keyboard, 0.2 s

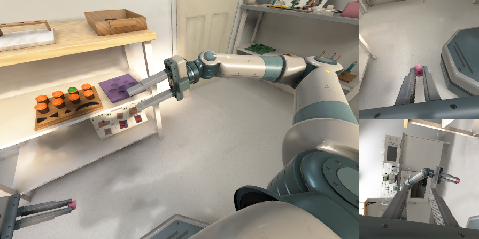R -125 245 330, -85 17 -50, 15 98 9, 50. L -390 560 134, 68 61 41, 52 -1 -86, 16. Base. Camera 1062, 0 70 71, 100 0 0

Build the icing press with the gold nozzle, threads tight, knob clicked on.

L> d7 r49 w12 i4 l6 x4
